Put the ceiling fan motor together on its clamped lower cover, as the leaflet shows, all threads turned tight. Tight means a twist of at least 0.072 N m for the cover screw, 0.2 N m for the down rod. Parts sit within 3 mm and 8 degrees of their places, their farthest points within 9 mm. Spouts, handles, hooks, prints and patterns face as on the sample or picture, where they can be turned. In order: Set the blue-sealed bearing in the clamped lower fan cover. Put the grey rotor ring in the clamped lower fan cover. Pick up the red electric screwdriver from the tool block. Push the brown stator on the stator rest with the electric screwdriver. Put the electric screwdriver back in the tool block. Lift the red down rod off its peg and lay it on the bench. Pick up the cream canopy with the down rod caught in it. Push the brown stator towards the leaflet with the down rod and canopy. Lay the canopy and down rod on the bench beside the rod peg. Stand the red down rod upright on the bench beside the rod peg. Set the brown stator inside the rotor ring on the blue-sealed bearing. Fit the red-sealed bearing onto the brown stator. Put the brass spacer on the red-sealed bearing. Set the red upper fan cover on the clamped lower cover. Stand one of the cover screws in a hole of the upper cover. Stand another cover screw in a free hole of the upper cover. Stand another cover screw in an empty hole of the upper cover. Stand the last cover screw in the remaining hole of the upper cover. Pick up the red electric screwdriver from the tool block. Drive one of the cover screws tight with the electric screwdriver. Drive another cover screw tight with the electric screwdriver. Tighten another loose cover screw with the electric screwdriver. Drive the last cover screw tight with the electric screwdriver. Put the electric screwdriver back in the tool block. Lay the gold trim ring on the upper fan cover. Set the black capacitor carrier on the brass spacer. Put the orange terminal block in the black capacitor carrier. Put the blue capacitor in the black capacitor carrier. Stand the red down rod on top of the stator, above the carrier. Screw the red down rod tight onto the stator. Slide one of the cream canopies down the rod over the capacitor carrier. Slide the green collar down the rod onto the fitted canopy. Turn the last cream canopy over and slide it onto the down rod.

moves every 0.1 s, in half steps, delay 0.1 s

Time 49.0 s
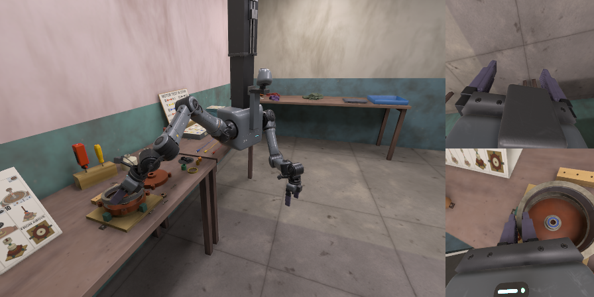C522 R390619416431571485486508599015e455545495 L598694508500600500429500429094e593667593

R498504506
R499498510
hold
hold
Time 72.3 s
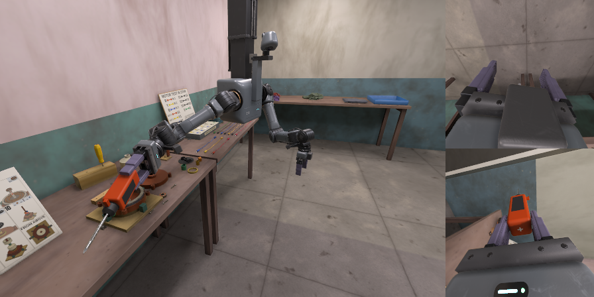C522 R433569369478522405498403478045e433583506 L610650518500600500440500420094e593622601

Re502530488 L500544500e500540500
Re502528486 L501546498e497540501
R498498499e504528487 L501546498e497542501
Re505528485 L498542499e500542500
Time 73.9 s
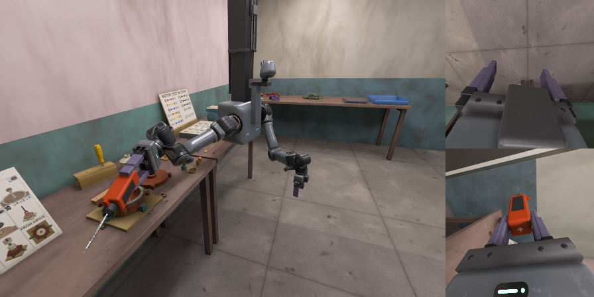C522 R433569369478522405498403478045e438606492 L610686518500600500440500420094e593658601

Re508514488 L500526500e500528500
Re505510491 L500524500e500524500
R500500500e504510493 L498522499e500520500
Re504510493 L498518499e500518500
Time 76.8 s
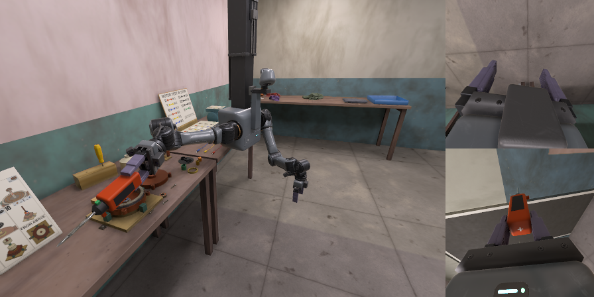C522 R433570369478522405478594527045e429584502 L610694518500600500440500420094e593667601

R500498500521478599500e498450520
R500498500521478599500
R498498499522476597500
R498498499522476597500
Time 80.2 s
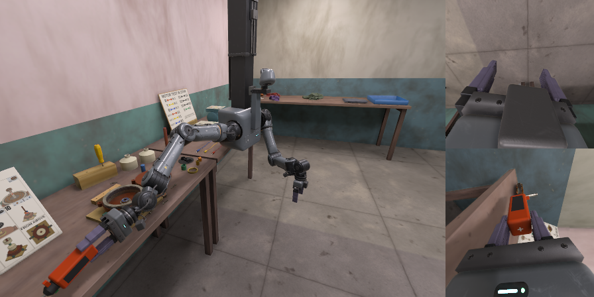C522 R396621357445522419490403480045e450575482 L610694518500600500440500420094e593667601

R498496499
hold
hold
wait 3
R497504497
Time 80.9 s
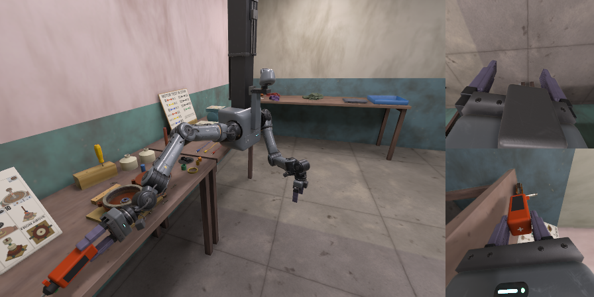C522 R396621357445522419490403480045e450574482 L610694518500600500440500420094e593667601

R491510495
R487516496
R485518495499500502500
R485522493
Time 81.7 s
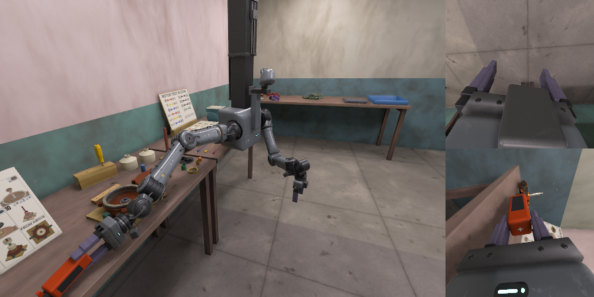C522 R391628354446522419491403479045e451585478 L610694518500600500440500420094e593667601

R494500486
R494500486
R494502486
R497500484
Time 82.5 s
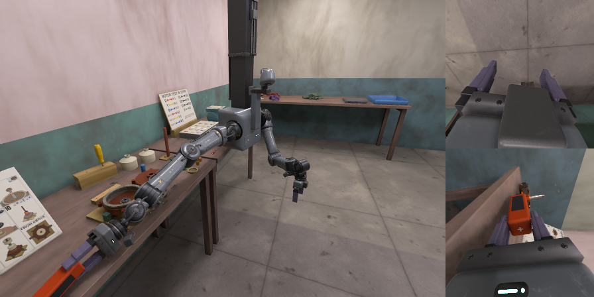C522 R389629349446522419491403479045e455599475 L610694518500600500440500420094e593667601

R499500497
hold
hold
hold
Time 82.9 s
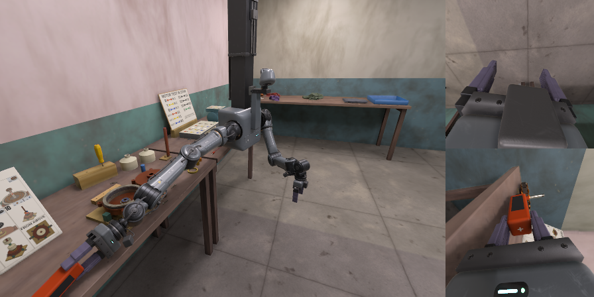C522 R389629349446522419491403479045e455600475 L610694518500600500440500420094e593667601

R498496499
R496494499495500503500
R494488498492500504500
R494486500490500505500
R494484500488500505500
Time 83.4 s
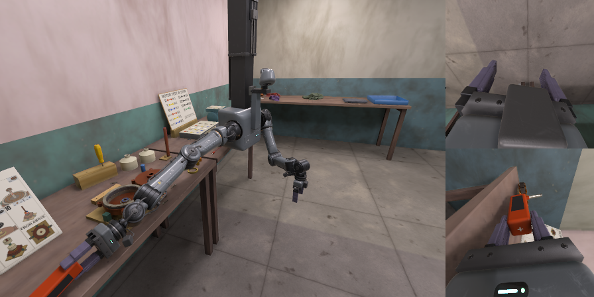C522 R388628349446518418493402483045e455600475 L610694518500600500440500420094e593667601

R494484500488500505500
R496488501492500504490
R496486501493502502490
R497490497493502502490
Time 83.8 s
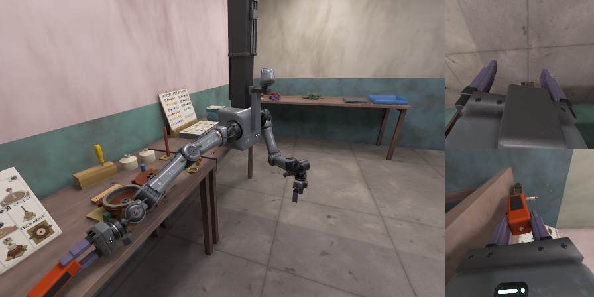C522 R387626350446514417494401487044e454598475 L610694518500600500440500420094e593667601

R499494497
hold
hold
R496494499
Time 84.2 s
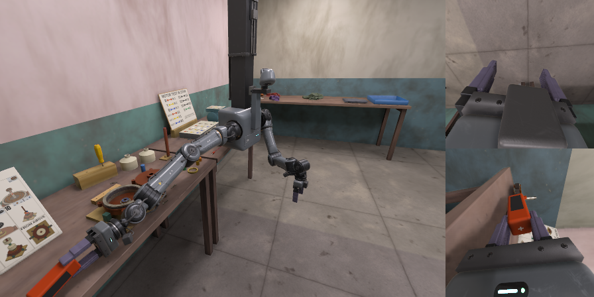C522 R387626350445513417494401488043e454598475 L611694518500600500440500420094e593667601

hold
hold
hold
R498490499491504508500
R497486501486504510500
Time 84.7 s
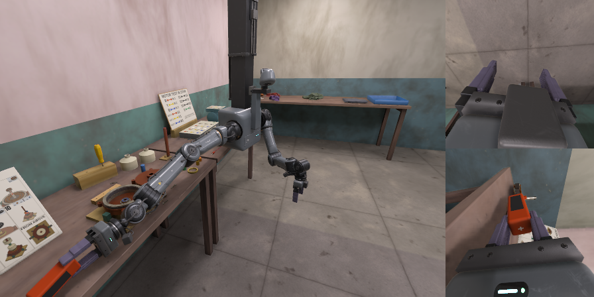C522 R387626350445513417495401488043e454598475 L611694518500600500440500420094e593667601

R498488499487504508500
R499488497489502507500
hold
hold
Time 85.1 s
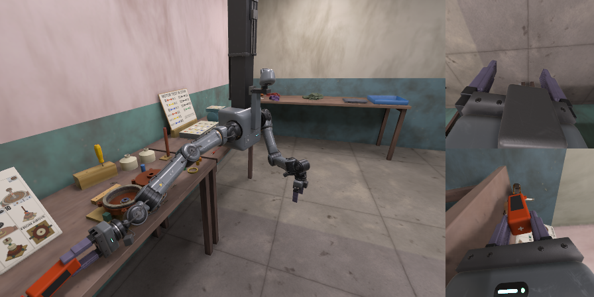C522 R387625350443508418498400491043e454598476 L611694518500600500440500420094e593667601

hold
R501490503491502503500
R504490508491506503500
R506492513492508504500
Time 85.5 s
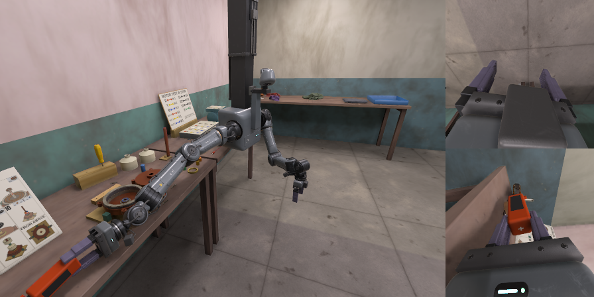C522 R388624351442507418498400493043e453595476 L611694518500600500440500420094e593667601

R507494517492510504500
R507492519492512504500
R506494521494514505500
R510504522499514502500
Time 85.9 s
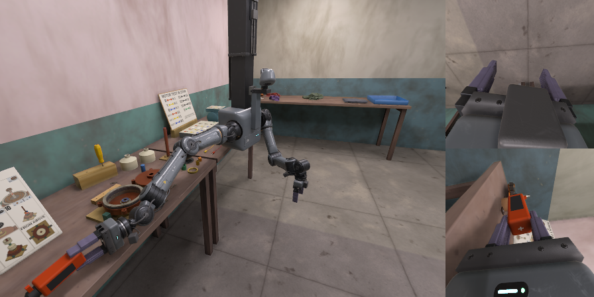C522 R389623355436503423500400496043e452588477 L610694518500600500440500420094e593667601

R507500523500514500500
R505500525500516500500
R501500523500518500500
R496504518503516499500
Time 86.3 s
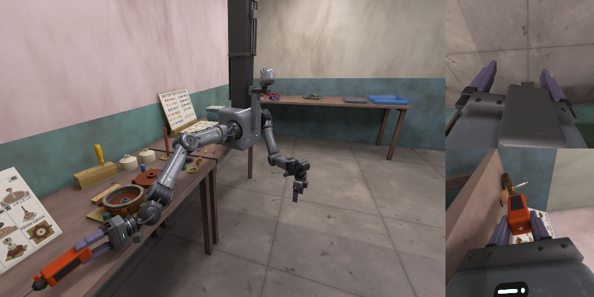C522 R391623360427503431499400496043e452585477 L610694518500600500440500420094e593667601

R496508511503510497500
R502508507503504497500
R508506509503500497500
R511502512503500499500
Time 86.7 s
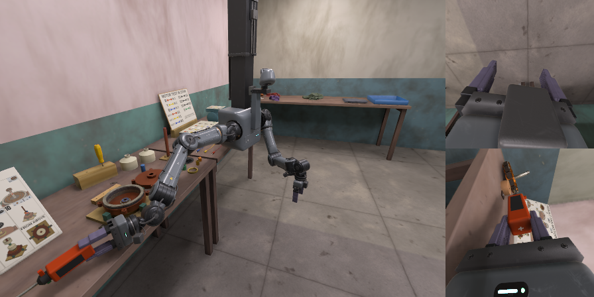C522 R391625363423507436496400493043e452585478 L610694518500600500440500420094e593667601

R513496511
R518494504500496500500
R520492498503492499500
R519492493503492499500
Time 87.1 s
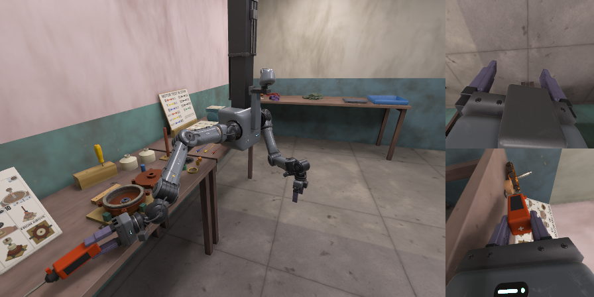C522 R395625365425509435495400492043e451580479 L610694518500600500440500420094e593667601

R516494490500492500500
R509496492
R504498495500498500500
hold
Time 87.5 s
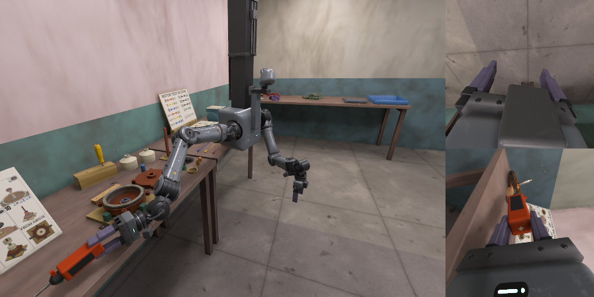C522 R398624363428510432495401490043e451578479 L610694518500600500440500420094e593667601

hold
hold
R499504497499498502500
R496510492502498501500
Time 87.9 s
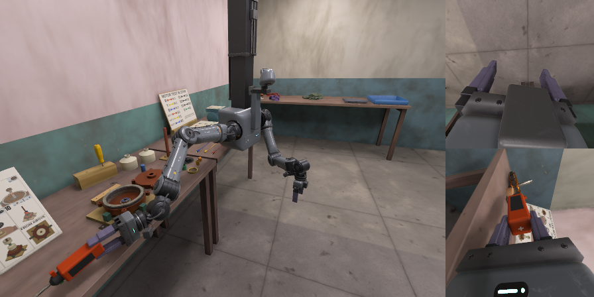C522 R398624363428510431495401490043e451579479 L610694518500600500440500420094e593667601

R494514487503498499500
R488512484503496499500
R485510482503498499500
R485508482503498497500
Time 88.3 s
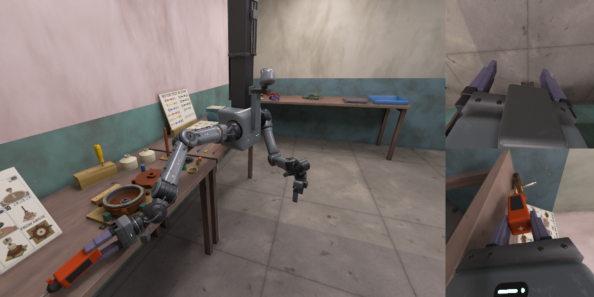C522 R395627360430514430494401487043e452583478 L610694518500600500440500420094e593667601

R486504483
R488500486502500501500
R490500486500500500500
R490498484
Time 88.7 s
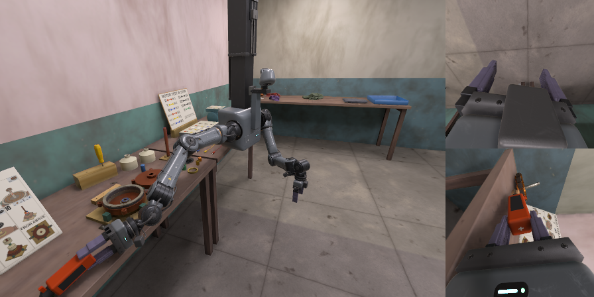C522 R392628357430516430492401485043e453589476 L610694518500600500440500420094e593667601

R492498485
R492498485
R490498484
R490498484
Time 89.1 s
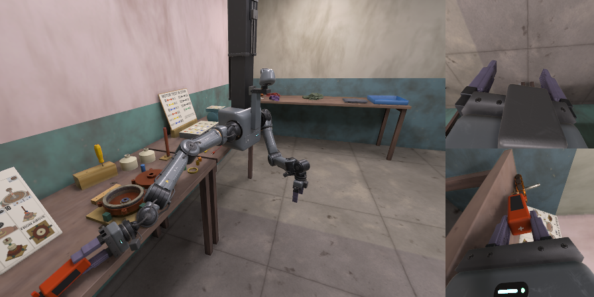C522 R391628353431516430492401485043e455596475 L610694518500600500440500420094e593667601

R490496484
R491496489497500503500
R493492496492500506500
R496484499489500509500
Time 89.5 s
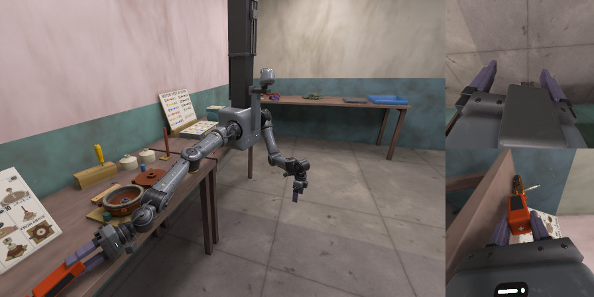C522 R389628351430513430494401488043e457604474 L610694518500600500440500420094e593667601

R498482499489500509500
R496482501487500508500
R494482498487500508500
R495486496489500507500
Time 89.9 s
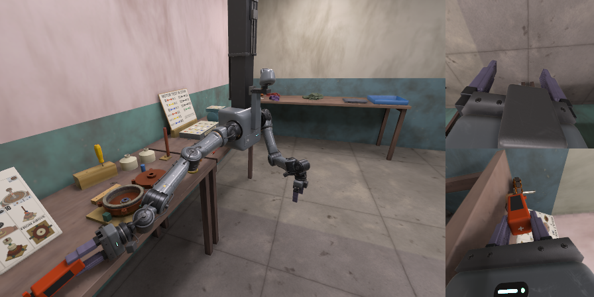C522 R389626352430508429497400491043e456603474 L611694518500600500440500420094e593667601

hold
hold
hold
R495494503492502506500
R495494509491504508500
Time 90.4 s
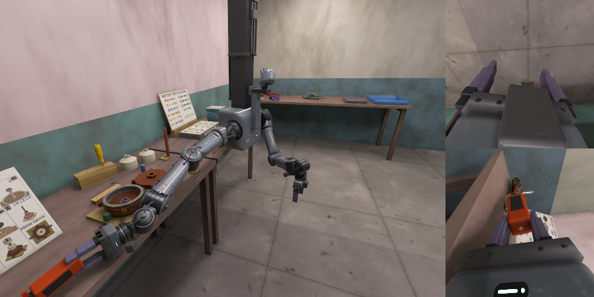C522 R388626352430508429497400492043e456603474 L611694518500600500440500420094e593667601

R493496515491506508500
R493496517489508507500
R490498518492508506500
R492506518497506503500
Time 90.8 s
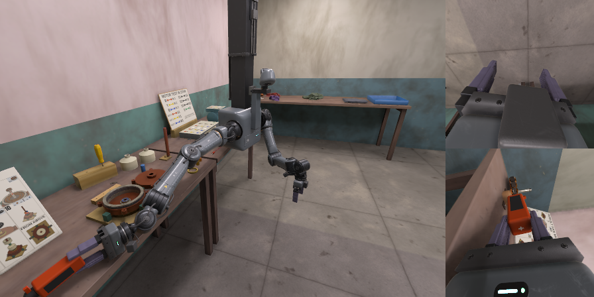C522 R387625355427501432500400497044e455599475 L610694518500600500440500420094e593667601

R490502520499506502500
R490502520500506500500
R491498514500506500500
R491498510
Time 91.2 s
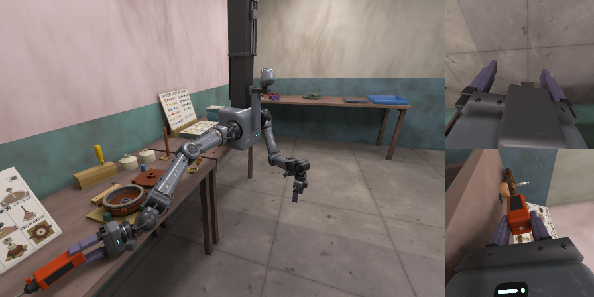C522 R385626359424501435501400498044e454595475 L610694518500600500440500420094e593667601

R494498505500502500500
hold
hold
hold
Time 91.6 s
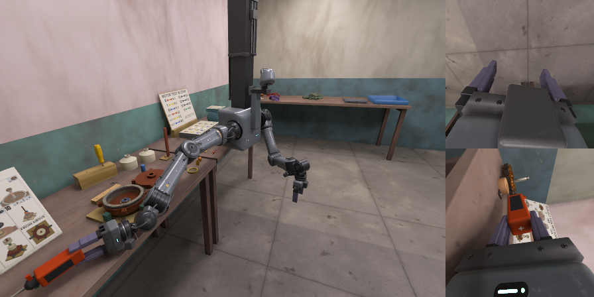C522 R384626360423501436500400497044e454595475 L610694518500600500440500420094e593667601

L512492495495500494500
L526486490490500486500
L542478486484500478500
L553472485479500472500
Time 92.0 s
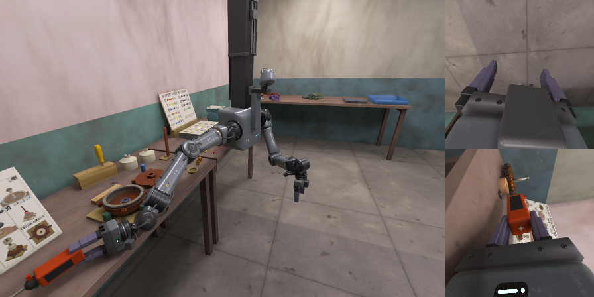C522 R384626360423501436501400497044e454595475 L614692517507600495440500420094e597667603

L555470486478498470500
L555470486478498470500
L555464484479500472500
L555458486479500472500
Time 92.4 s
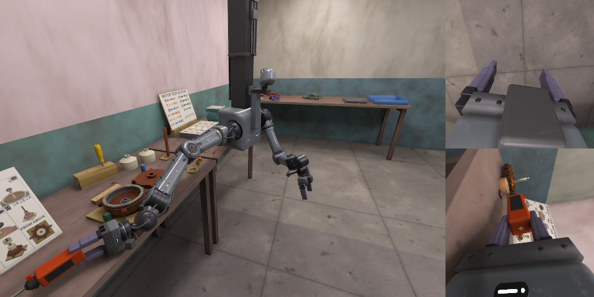C522 R384626360423501436500400497044e454595475 L627685513529593479441500419094e607666609

L556450488477498472500
L556444495476494478500
L544446499475486488500
L534452500471480497500
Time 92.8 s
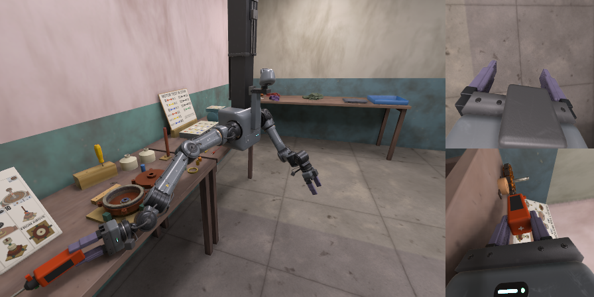C522 R384626360423501436500400497044e454595475 L639674512546581465444497417094e617663614

L530448503470478501500
L531438508472478504500
L532432510472478504500
L534432511472478502500
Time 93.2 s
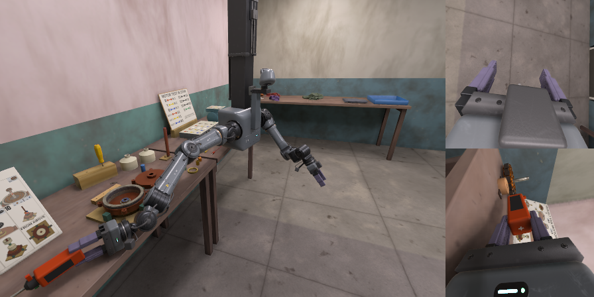C522 R384626360423501436501400497044e454595475 L646661513552573456458477412094e623660616

L534432511472476502500
L534432511474476502500
L534432511474478502500
L534430511472478502500
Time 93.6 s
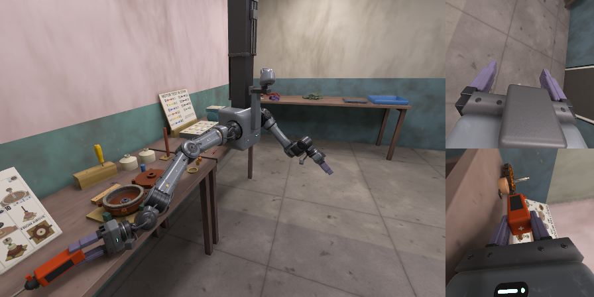C522 R384626360423501436501400497044e454595475 L654646516559565452474458413094e630654618

L534430511472478504500
L536432513472478504500
L536432513472478502500
L534432513472478502500
